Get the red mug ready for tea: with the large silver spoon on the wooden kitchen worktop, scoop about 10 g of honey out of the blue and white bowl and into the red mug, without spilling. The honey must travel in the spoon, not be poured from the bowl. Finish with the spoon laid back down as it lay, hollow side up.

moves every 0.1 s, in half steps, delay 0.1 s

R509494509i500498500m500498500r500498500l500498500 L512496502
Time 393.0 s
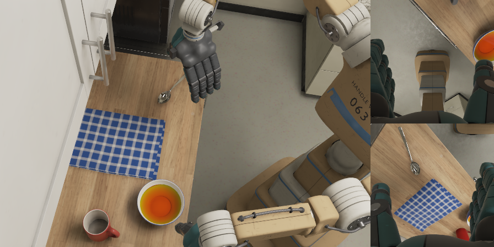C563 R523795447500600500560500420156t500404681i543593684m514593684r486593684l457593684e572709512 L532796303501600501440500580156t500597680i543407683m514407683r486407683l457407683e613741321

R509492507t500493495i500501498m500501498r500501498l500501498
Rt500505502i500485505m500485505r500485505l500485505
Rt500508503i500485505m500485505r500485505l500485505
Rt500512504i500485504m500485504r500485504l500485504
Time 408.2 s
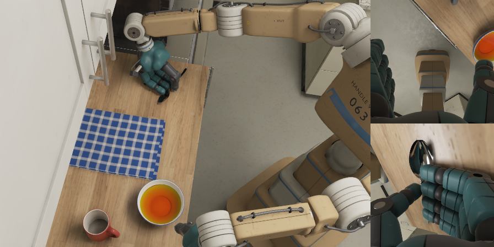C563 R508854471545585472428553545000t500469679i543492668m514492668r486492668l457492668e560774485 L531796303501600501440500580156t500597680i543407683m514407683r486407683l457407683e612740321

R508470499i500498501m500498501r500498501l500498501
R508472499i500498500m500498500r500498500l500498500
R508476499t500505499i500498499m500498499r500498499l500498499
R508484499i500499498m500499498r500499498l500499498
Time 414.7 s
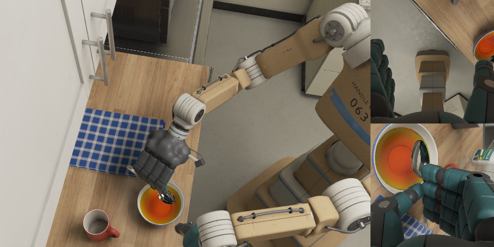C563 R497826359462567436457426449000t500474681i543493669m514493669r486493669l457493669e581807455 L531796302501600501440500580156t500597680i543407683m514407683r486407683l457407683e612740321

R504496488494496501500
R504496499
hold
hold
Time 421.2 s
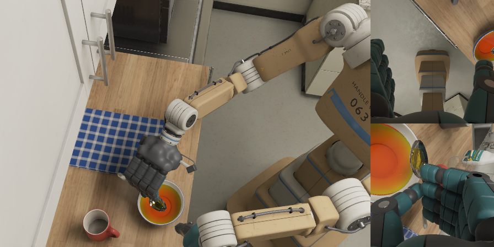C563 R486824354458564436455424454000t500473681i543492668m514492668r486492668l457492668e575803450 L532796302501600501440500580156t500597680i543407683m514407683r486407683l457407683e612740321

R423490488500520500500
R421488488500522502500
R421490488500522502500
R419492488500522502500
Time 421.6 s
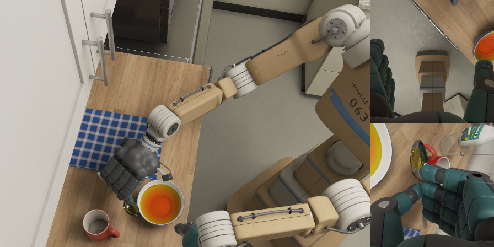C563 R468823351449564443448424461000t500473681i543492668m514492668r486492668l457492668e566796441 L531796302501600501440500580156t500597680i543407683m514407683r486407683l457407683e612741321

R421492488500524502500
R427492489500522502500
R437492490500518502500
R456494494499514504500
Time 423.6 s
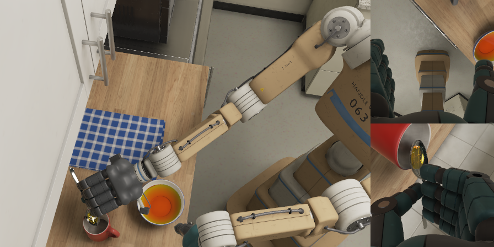C563 R450819345414541470481419445000t500473681i543492668m514492668r486492668l457492668e570795421 L531796302501600501440500580156t500597680i543407683m514407683r486407683l457407683e612741321

R520492488522500531500
R520492488522500531500
R520490488522500529500
R517490492517500522500
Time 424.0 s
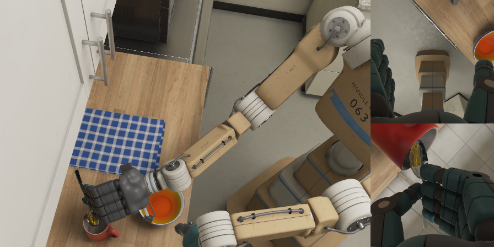C563 R454818342405522477501429429000t500473681i543492668m514492668r486492668l457492668e578799415 L531796302501600501440500580156t500597680i543407683m514407683r486407683l457407683e612741321

R515492496510500515500
hold
R506494501
hold
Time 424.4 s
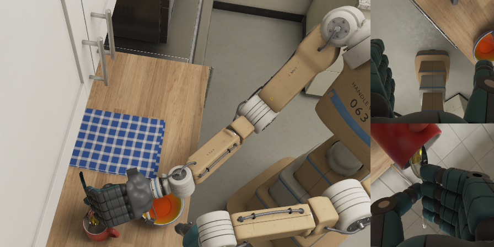C563 R455817341404517478505433426000t500473681i543492668m514492668r486492668l457492668e580800414 L531796302501600501440500580156t500597680i543407683m514407683r486407683l457407683e612741322

hold
hold
hold
hold
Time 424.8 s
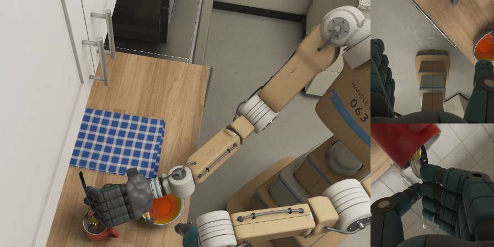C563 R455817341404517478505433426000t500473681i543492668m514492668r486492668l457492668e580800414 L531796302501600501440500580156t500597680i543407683m514407683r486407683l457407683e612741322

hold
hold
hold
hold
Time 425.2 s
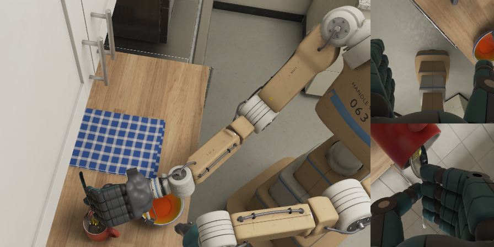C563 R455817341404517478505433426000t500473681i543492668m514492668r486492668l457492668e580800414 L531796302501600501440500580156t500597680i543407683m514407683r486407683l457407683e612741321

hold
hold
hold
hold
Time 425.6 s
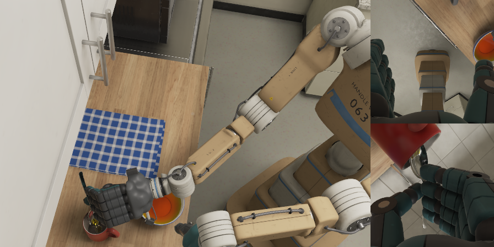C563 R455817341404517478505433426000t500473681i543492668m514492668r486492668l457492668e580800414 L531796302501600501440500580156t500597680i543407683m514407683r486407683l457407683e612741321

R506492503
hold
R506492501
hold
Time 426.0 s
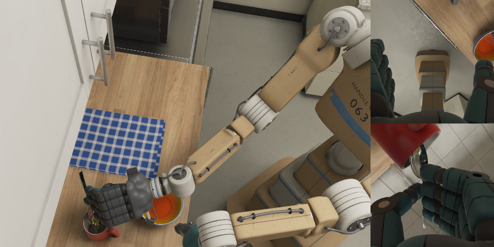C563 R455817341404517478505433426000t500473681i543492668m514492668r486492668l457492668e580800414 L531796302501600501440500580156t500597680i543407683m514407683r486407683l457407683e612741321

hold
hold
hold
hold
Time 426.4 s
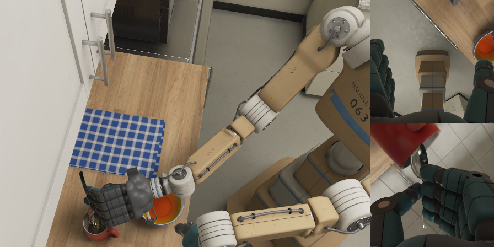C563 R455817341404517478505433426000t500473681i543492668m514492668r486492668l457492668e580800414 L531796302501600501440500580156t500597680i543407683m514407683r486407683l457407683e612741322

hold
hold
hold
hold
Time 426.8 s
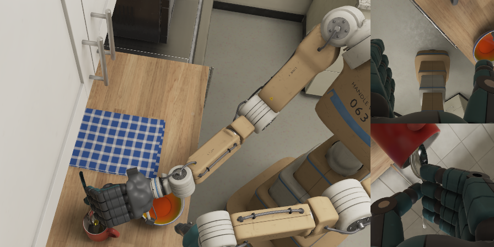C563 R455817341404517478505433426000t500473681i543492668m514492668r486492668l457492668e580800414 L531796302501600501440500580156t500597680i543407683m514407683r486407683l457407683e612741322

hold
hold
R504494502
R501494504497500496500
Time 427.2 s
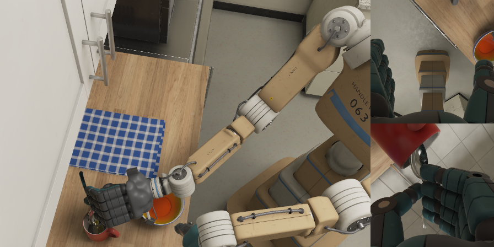C563 R455817341404517478505433426000t500473681i543492668m514492668r486492668l457492668e580800414 L531796302501600501440500580156t500597680i543407683m514407683r486407683l457407683e612741322

R499494508491500489500
R493496511486500482500
R488498513481500475500
R486498512478500471500
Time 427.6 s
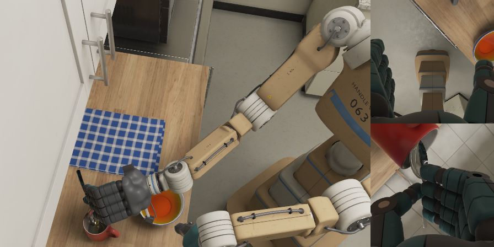C563 R453818343406525476498427432000t500473681i543492668m514492668r486492668l457492668e578799416 L531796302501600501440500580156t500597680i543407683m514407683r486407683l457407683e612741322

R488496513478500469500
R491496511478500469500
R491498511478500471500
R491500511478500471500
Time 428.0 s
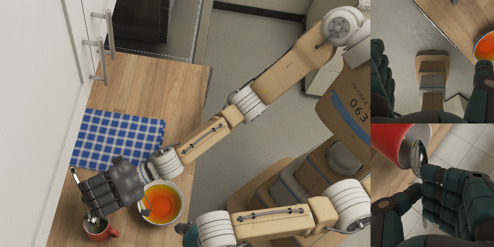C563 R450819345414542470479418446000t500473681i543492668m514492668r486492668l457492668e572796419 L531796302501600501440500580156t500597680i543407683m514407683r486407683l457407683e612741321

R493502511478500469500
R493504511478498469500
R493504511478498469500
R495500509478500471500
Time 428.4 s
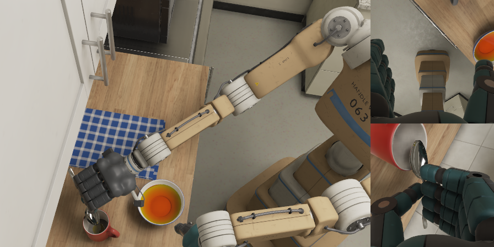C563 R448821347425554462460417460000t500473681i543492668m514492668r486492668l457492668e565791424 L531796302501600501440500580156t500597680i543407683m514407683r486407683l457407683e612741321

R497498508480500471500
R499496504485500478500
R502496502490500485500
hold
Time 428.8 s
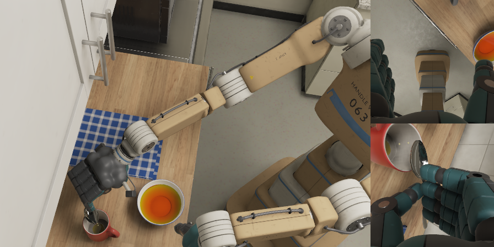C563 R446822348436562454445422472000t500473681i543492668m514492668r486492668l457492668e558785427 L531796302501600501440500580156t500597680i543407683m514407683r486407683l457407683e613741321

hold
hold
R506494501500500500500
hold
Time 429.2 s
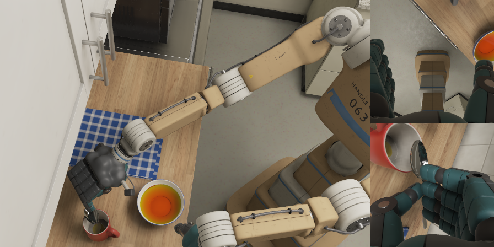C563 R446822348438562453443422472000t500473681i543492668m514492668r486492668l457492668e558784427 L531796302501600501440500580156t500597680i543407683m514407683r486407683l457407683e613741321

L516496504
hold
L516498504
hold
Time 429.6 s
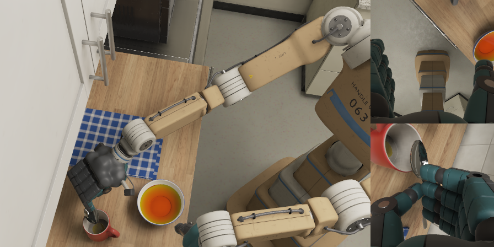C563 R446822348438562453443423473000t500473681i543492668m514492668r486492668l457492668e557784427 L531796302501600501440500580156t500597680i543407683m514407683r486407683l457407683e613742321

hold
hold
hold
R518494502500496500500
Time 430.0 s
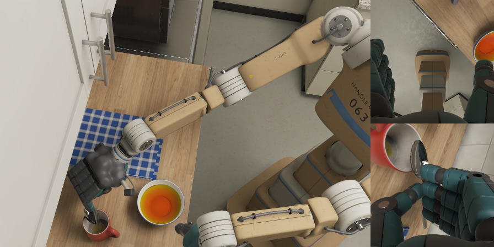C563 R446822348438562453443422473000t500473681i543492668m514492668r486492668l457492668e557784427 L532796302501600501440500580156t500597680i543407683m514407683r486407683l457407683e613742321

R535494507500492500500
R559494512500486500500
R579494512500482500500
R591496514500478500500
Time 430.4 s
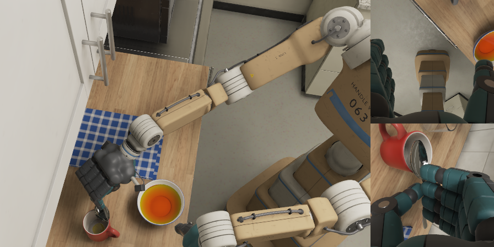C563 R455822350441562449445422468000t500473681i543492668m514492668r486492668l457492668e561789432 L531796302501600501440500580156t500597680i543407683m514407683r486407683l457407683e613742321

R595498512500476500500
R597502513500474500500
R597504513500474498500
R597506513500476498500
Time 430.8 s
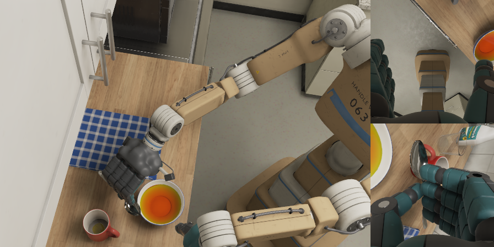C563 R476822353450562439452422459000t500473681i543492668m514492668r486492668l457492668e570800444 L532796302501600501440500580156t500597680i543407683m514407683r486407683l457407683e613741321

R593510510504476501500
R580516506511480509500
R561520500520486517500
R537522495525492521500
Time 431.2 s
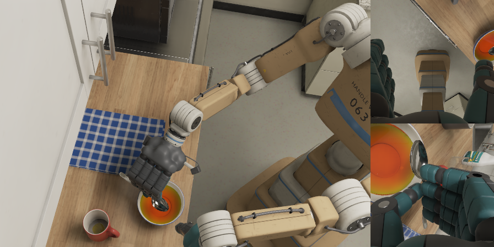C563 R494826355456564436463423448000t500473681i543492668m514492668r486492668l457492668e580807452 L532796303501600501440500580156t500597680i543407683m514407683r486407683l457407683e613741321

R519518490527496524500
R513512490527500524500
R511508489527500526500
R513506490525500525500
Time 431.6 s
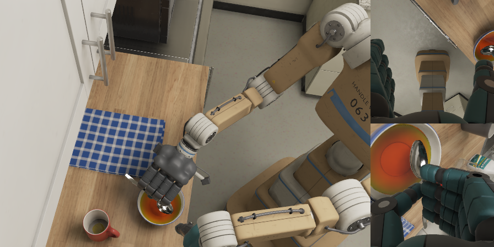C563 R497830353446567449477430432000t500473681i543492668m514492668r486492668l457492668e590812443 L532796302501600501440500580156t500597680i543407683m514407683r486407683l457407683e613741321

R513504492523500523500
R511502493518500518500
R509500495513500512500
hold
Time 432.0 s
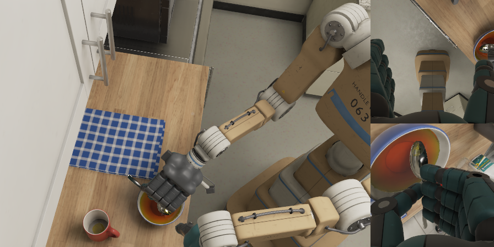C563 R499831352436565459488438422000t500473681i543492668m514492668r486492668l457492668e599815433 L532796302501600501440500580156t500597680i543407683m514407683r486407683l457407683e613741321

R502496498502502502500
hold
hold
hold
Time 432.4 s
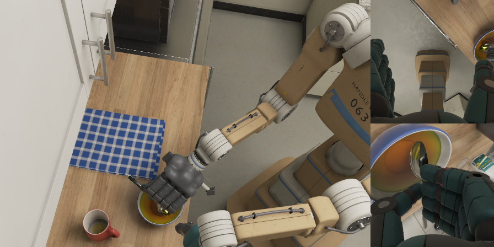C563 R499831352435565460488440421000t500473681i543492668m514492668r486492668l457492668e601815431 L532796302501600501440500580156t500597680i543407683m514407683r486407683l457407683e613741321

hold
hold
R502498498
hold
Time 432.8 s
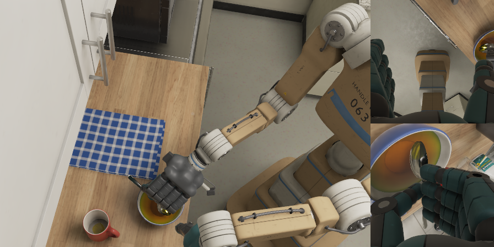C563 R499831352435565460488440421000t500473681i543492668m514492668r486492668l457492668e601815431 L532796302501600501440500580156t500597680i543407683m514407683r486407683l457407683e613741321

hold
hold
R504496501
R504498501
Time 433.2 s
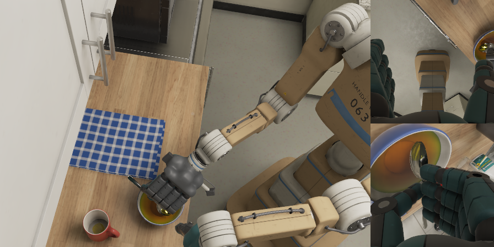C563 R499831352435565460488440421000t500473681i543492668m514492668r486492668l457492668e601815431 L532796302501600501440500580156t500597680i543407683m514407683r486407683l457407683e613741321

hold
hold
hold
R502496500496500498500
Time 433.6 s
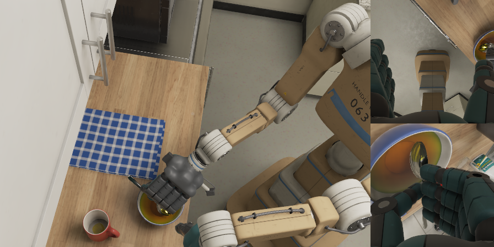C563 R499832352435565460488440421000t500473681i543492668m514492668r486492668l457492668e601815431 L532796302501600501440500580156t500597680i543407683m514407683r486407683l457407683e613741321

R495490507479500479500
R488482517459500458500
R483474522449500445500 L509496505
R485470520443500440500
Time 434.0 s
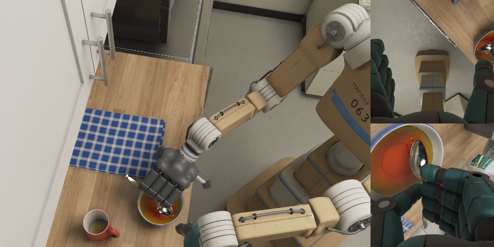C563 R497830353448567447474428435000t500473681i543492668m514492668r486492668l457492668e592813440 L532796302501600501440500580156t500597680i543407683m514407683r486407683l457407683e612741321

R490460515447500443500
R495452509456500450500
R500460502472500466500
R502480500488500484500
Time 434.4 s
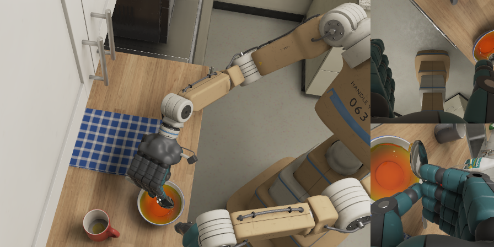C563 R495823356473559424444426462000t500473681i543492668m514492668r486492668l457492668e576803458 L531796303501600500440500580156t500597680i543407683m514407683r486407683l457407683e613741321

hold
hold
hold
hold
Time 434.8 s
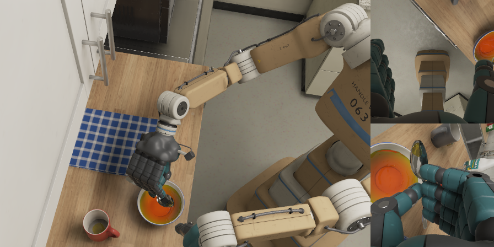C563 R495822355476558422442427464000t500473681i543492668m514492668r486492668l457492668e574801459 L532796302501600501440500580156t500597680i543407683m514407683r486407683l457407683e613741321

hold
hold
R504496501500500502500
R504496501501500504500
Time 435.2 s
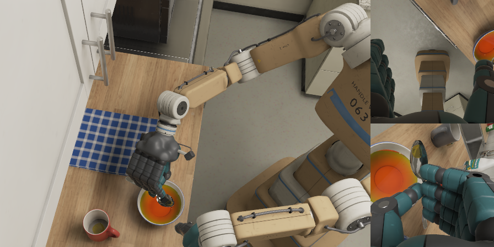C563 R495822356476558422442427464000t500473681i543492668m514492668r486492668l457492668e574801460 L531796303501600501440500580156t500597680i543407683m514407683r486407683l457407683e612741321

R504498499505500509500
R504500499509500511500
R506500499512500516500
R506500499514500518500
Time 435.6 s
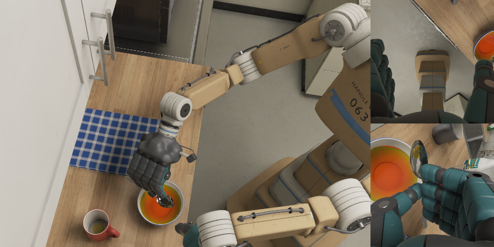C563 R495823356472560425447425460000t500473681i543492668m514492668r486492668l457492668e575802459 L532796302501600501440500580156t500597680i543407683m514407683r486407683l457407683e613741321

R506500497514500518500
R506500497512500518500
R506500499508500513500
R504498501505500509500
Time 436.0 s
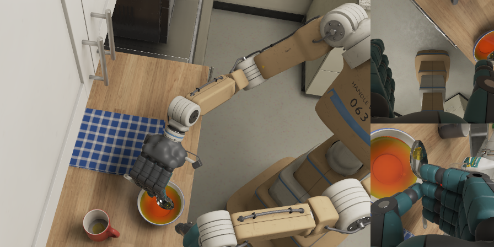C563 R495824355463562431458423453000t500473681i543492668m514492668r486492668l457492668e579806455 L532796302501600501440500580156t500597680i543407683m514407683r486407683l457407683e612741321

R504498499
hold
hold
hold
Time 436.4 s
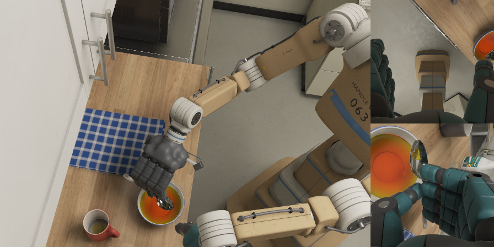C563 R496824355462562432459422452000t500473681i543492668m514492668r486492668l457492668e580806455 L532796303501600501440500580156t500597680i543407683m514407683r486407683l457407683e612741321

hold
hold
hold
hold
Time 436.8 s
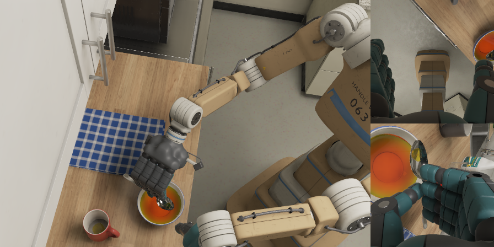C563 R496824355462562432459422452000t500473681i543492668m514492668r486492668l457492668e580806455 L532796303501600501440500580156t500597680i543407683m514407683r486407683l457407683e612741321

hold
hold
hold
hold
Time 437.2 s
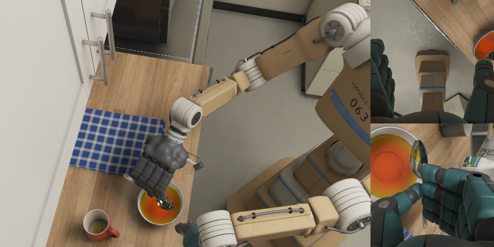C563 R496824355462562432459422452000t500473681i543492668m514492668r486492668l457492668e580806455 L532796303501600501440500580156t500597680i543407683m514407683r486407683l457407683e612741321

R504508501506500503500
R504522499509500507500
R507524495514500514500
R511520493520500521500
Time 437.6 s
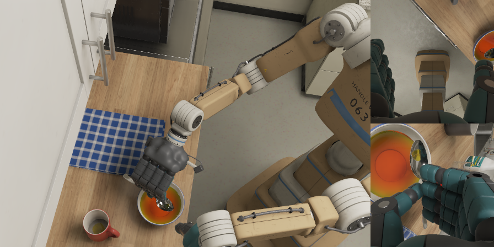C563 R495828355460564435462423448000t500473681i543492668m514492668r486492668l457492668e581807453 L532796303501600501440500580156t500597680i543407683m514407683r486407683l457407683e613741321

R511510493523500523500
R511504493525500523500
R511502491525500523500
R513504490523500525500
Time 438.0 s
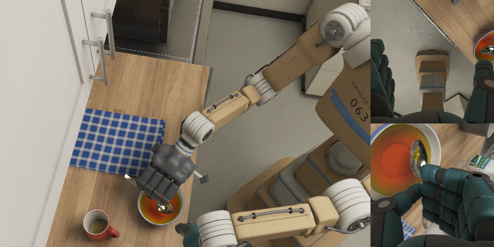C563 R497830354449567446475428435000t500473681i543492668m514492668r486492668l457492668e588811445 L532796302501600501440500580156t500597680i543407683m514407683r486407683l457407683e612741321

R513502490523500525500
R513502492521502523500
R511500493516502516500
R509500495511500509500
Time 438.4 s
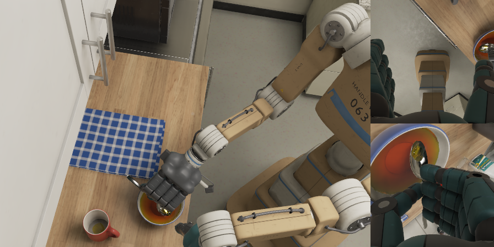C563 R499832352436565458487438423000t500473681i543492668m514492668r486492668l457492668e600815433 L532796302501600501440500580156t500597680i543407683m514407683r486407683l457407683e612741322

R504498497505500505500
hold
hold
hold
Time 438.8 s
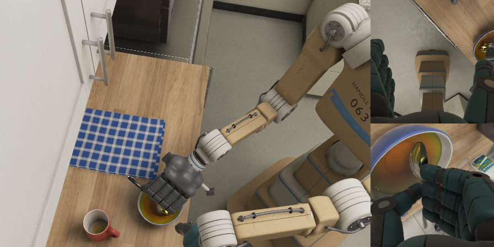C563 R499832352435565460488439421000t500473681i543492668m514492668r486492668l457492668e601815431 L532796303501600501440500580156t500597680i543407683m514407683r486407683l457407683e612740322

hold
hold
hold
R495490509479500479500
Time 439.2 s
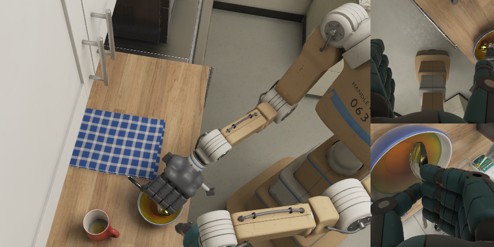C563 R499832352435565460488439421000t500473681i543492668m514492668r486492668l457492668e601815431 L532796302501600501440500580156t500597680i543407683m514407683r486407683l457407683e612741322

R486482516457500458500
R483474522449500445500
R485470520445500438500
R490460517449500443500
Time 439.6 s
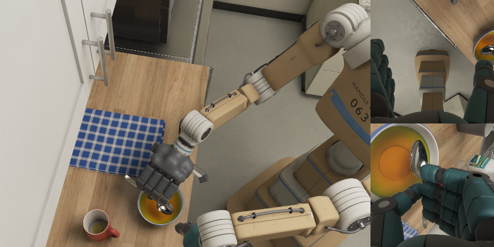C563 R496829354456566440466425443000t500473681i543492668m514492668r486492668l457492668e587811446 L531796303501600501440500580156t500597680i543407683m514407683r486407683l457407683e612741322

R495454509456500450500
R499462504470500466500
R502480502488500484500
R504492501
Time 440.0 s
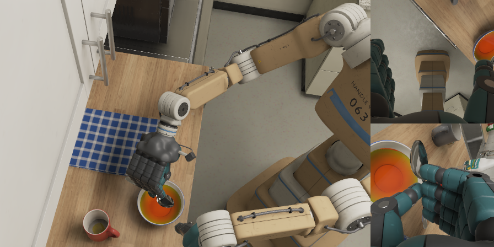C563 R495822356475558422442427464000t500473681i543492668m514492668r486492668l457492668e575802459 L532796302501600501440500580156t500597680i543407683m514407683r486407683l457407683e613741321

hold
L512496504
hold
hold
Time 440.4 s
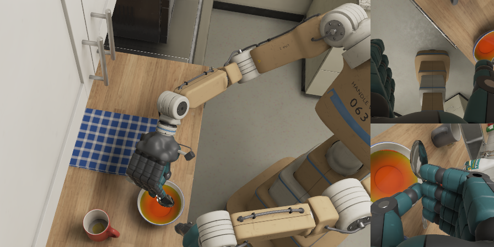C563 R495822356476558422442427464000t500473681i543492668m514492668r486492668l457492668e574801459 L531796302501600501440500580156t500597680i543407683m514407683r486407683l457407683e612740321

hold
R504496501500500502500
R504496501501500504500
R504498499505500507500
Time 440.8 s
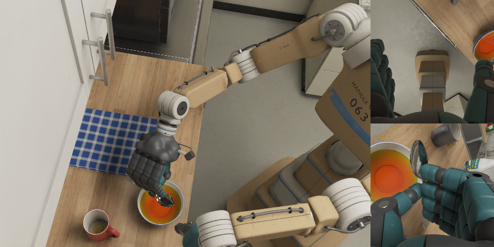C563 R495822356475558422443427463000t500473681i543492668m514492668r486492668l457492668e574801460 L531796302501600501440500580156t500597680i543407683m514407683r486407683l457407683e612740321

R504500499509500511500
R506500499510500515500
R506500499512500520500
R506500497514500520500
